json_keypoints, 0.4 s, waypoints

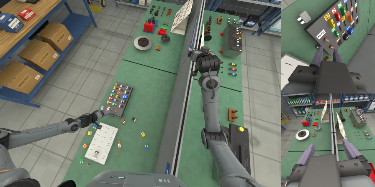R 684 -314 512, 85 -19 -49, -16 -98 9, 94. L 355 302 112, 44 -44 -78, 34 -73 60, 37. Base. Camera 216 3 973, 36 2 -93, 6 -100 0
{"right": {"points": [581.5, -291.9, 570.7, 692.9, -258.3, 506.6, 674.6, -370.3, 517.3]}, "left": {"points": [301.7, 354.4, 205.5, 364.3, 281.2, 128.5, 345.1, 322.3, 94.6]}, "base": [0.0, 0.0, 0.000]}

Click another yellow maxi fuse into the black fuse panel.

{"right": {"points": [581.6, -292.2, 570.8, 693.0, -258.7, 506.7, 674.6, -370.6, 517.4]}, "left": {"points": [243.1, 454.8, 201.9, 296.8, 373.6, 126.3, 252.9, 392.6, 95.9]}, "base": [-0.1, 0.1, 0.000]}
